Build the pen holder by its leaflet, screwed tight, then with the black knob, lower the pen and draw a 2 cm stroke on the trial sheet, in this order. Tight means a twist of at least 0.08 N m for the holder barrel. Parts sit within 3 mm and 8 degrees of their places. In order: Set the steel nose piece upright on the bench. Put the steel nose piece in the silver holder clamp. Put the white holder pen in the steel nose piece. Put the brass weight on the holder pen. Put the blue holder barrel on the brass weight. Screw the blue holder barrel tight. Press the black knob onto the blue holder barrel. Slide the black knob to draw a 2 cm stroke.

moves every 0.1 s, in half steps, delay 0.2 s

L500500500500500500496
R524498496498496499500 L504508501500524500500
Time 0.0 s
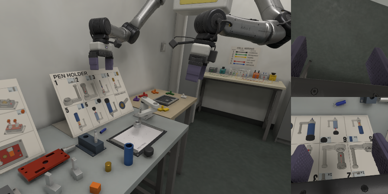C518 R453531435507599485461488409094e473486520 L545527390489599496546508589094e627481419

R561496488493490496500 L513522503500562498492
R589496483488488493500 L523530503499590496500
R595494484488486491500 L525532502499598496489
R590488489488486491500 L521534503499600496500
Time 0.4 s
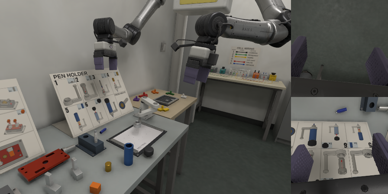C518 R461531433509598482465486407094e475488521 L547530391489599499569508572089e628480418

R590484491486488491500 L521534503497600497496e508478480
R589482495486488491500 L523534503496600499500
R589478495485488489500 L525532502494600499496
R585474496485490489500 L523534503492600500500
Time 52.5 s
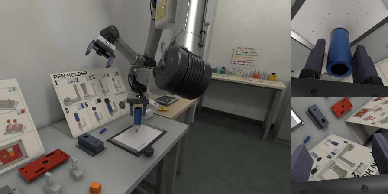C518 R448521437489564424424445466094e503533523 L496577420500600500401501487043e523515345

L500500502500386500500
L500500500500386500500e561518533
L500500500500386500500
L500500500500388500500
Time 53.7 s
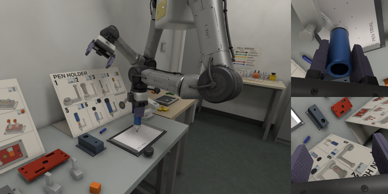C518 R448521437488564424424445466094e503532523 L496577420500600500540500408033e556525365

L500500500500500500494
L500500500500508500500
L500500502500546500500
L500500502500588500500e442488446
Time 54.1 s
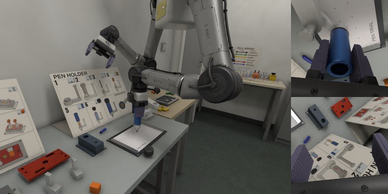C518 R448521437488564424424445466094e503532523 L496577420500600500540500408033e556525365

L500500500500610500500
L500500500500614500500
L500500500500614500500
L500500500500612500500
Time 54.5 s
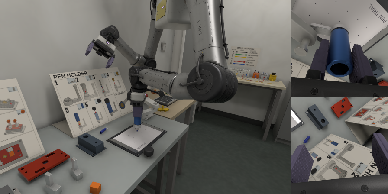C518 R448521437488564424424445466094e503533523 L496577420500600500478500402033e547523356

L500500500500612500500
L500500500500614500500
L500500500500614500500
L500500498500614500500
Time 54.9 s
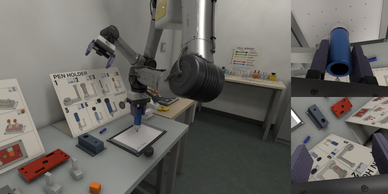C518 R448521437488564424424445466094e503533523 L496577420500600500414500450033e533519348

L500500498500614500500
L500500498500614500500
L500500498500612500500
L500500498500612500500e433474493
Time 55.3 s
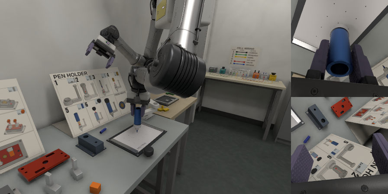C518 R448521437488564424424445466094e503533523 L496577420500600500402500520033e520514344

L498500499500614500500
L498500500500614500500
L498500500500614500500
L500500500500614500500
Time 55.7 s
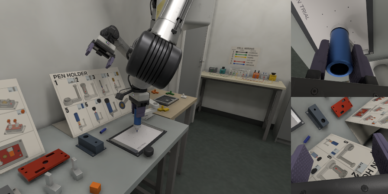C518 R448521437488564424424445466094e503533523 L496577420500600500457500590033e506509342

L500500500500614500500
L500500500500614500500
L500500500500612500500
L500500500500612500500
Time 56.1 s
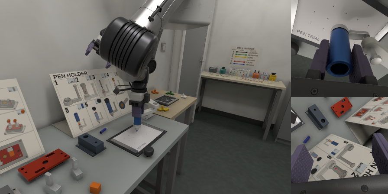C518 R448521437488564424424445466094e503533523 L496578420500600500538500593033e493503344

L498500500500614500500
L498500500500606500510
L500500500500566500500
L500500500500526500500
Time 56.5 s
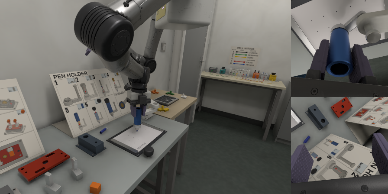C518 R448521437488564424424445466094e503533523 L496578420500600500590500545033e478496349

hold
hold
hold
hold
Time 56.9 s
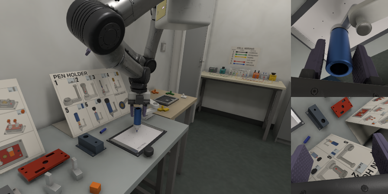C518 R448521437488564424424445466094e503533523 L496578420500600500599500516043e473492352

hold
L500500502500454500500
L500500502500408500500
L502502500500386500500
L500500498500386500500
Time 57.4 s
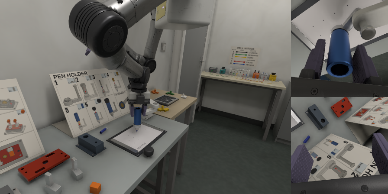C518 R448521437488564424424445466094e503533523 L496577420500600500596500527043e475494351

L500500500500386500500
L502500500500386500500
L502502500500388502500
L500500500500388502500
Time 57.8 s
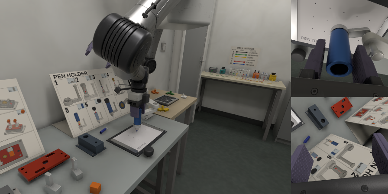C518 R448521437488564424424445466094e503533523 L496578420501600500536500593043e489501344

L500500500500386500500
L500500500500386500500
L500500500500388500500
L500500500500388500500
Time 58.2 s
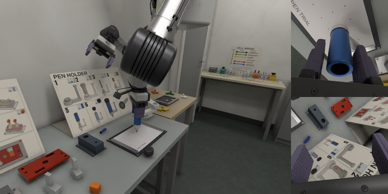C518 R448521437489564424424445466094e503533523 L496578420500600500455500589043e503507342

L498500500498386500500
L500502500498386500500
L500500502500388500500
L500500502500386500500
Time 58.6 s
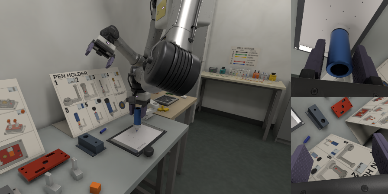C518 R448521437489564424424445466094e503533523 L496578420500600500404500528043e516513343

L500500500500386500500
L500502500500386500500
L500500500498388500500
L500500502498388500500
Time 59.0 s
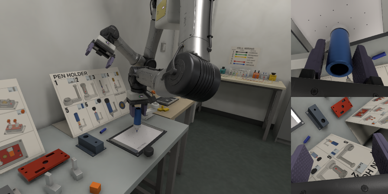C518 R448521437488564424424445466094e503533523 L496578420500600500414501448043e530518347

L500500502500386502500e564518538
L502500500500386502500
L500500498500386500500
L500500500500394500486
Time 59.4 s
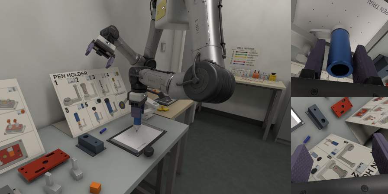C518 R448521437489564424424445466094e503533523 L496578420500600500480500402043e544522354

L500500502498434500500
L500500500498476500500
L498500499
hold
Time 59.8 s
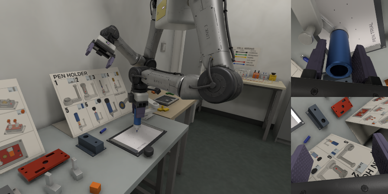C518 R448521437489564424424445466094e503533523 L496578420500600500539500408036e556525365

L500500500500500500495
L500500500500500500495
hold
L500500500500508500500
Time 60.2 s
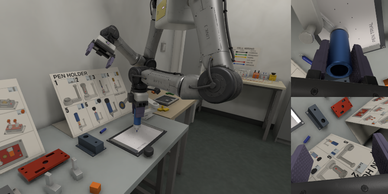C518 R448521437488564424424445466094e503533523 L496578420500600500540500408032e556525365

L500500500500546500500
L500500500500588500500
L498500500500610500500
L498500500500614500500
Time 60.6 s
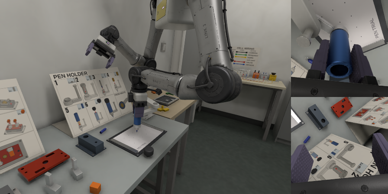C518 R448521437488564424424445466094e503533523 L496578420500600500519500402032e554525363

L500500500500614500500e427478449
L500500500500614500500
L500500500500614500500
L500500502500612500500
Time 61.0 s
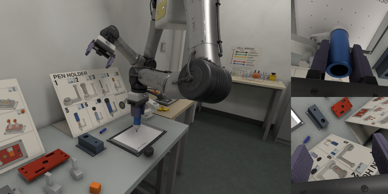C518 R448521437488564424424445466094e503533523 L496578420500600500449500414032e540521352

L500500502500612500500
L500500502500614500500
L500500502500614500500
L500500502500614500500
